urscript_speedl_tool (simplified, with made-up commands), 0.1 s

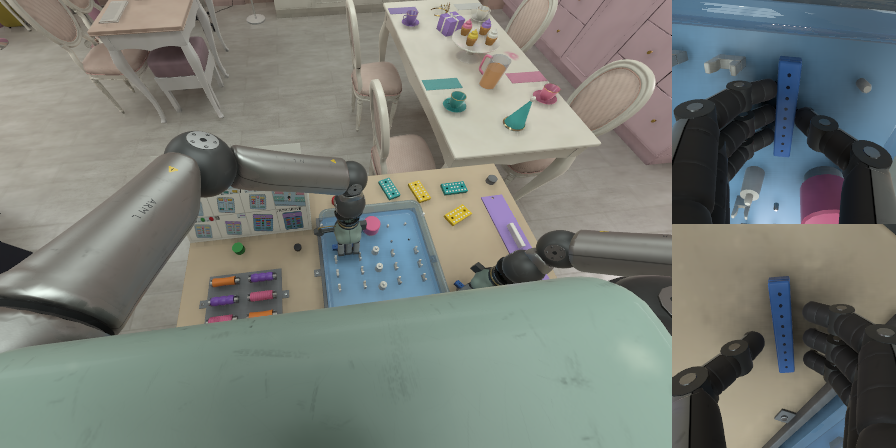R 407 752 166, -1 100 0, -76 -1 -65, 31, tips 0 -25 144, 23 23 146, 0 23 146, -23 23 147. L 31 733 310, 0 100 -6, -13 5 99, 14, tips 0 18 144, 23 -14 146, 0 -14 147, -23 -14 146. Base. Camera 781, 0 88 47, 100 0 0

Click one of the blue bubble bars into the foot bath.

right: speedl(in_tool([0.002, 0.002, 0.019, 0.00, 0.00, 0.00]), a=5)
right: rq_move(205)
right: set_thumb([0.000, -0.015, 0.005])
right: set_index([0.000, 0.009, 0.000])
right: set_middle([0.000, 0.009, 0.000])
right: set_ring([0.000, 0.000, 0.000])
left: speedl(in_tool([0.000, 0.000, 0.000, 0.00, 0.00, 0.00]), a=5)
left: rq_move(228)
left: set_thumb([0.000, 0.019, 0.005])
left: set_index([0.000, -0.016, 0.000])
left: set_middle([0.000, -0.012, 0.005])
left: set_ring([0.000, -0.016, 0.000])
set_base([0.000, 0.000, 0.00])
